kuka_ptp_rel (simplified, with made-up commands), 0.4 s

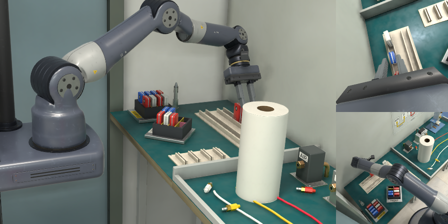R joints -16 72 31 -31 89 -70, 689 64 95, -1 -55 -84, -100 0 1, 27. Torso joints 468. Base. Camera -234 -1405 677, 38 86 -34, 92 -39 3

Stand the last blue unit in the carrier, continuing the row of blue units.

PTP_REL {A1 0.64, A2 0.90, A3 1.63, A4 -0.20, A5 -2.49, A6 0.80}
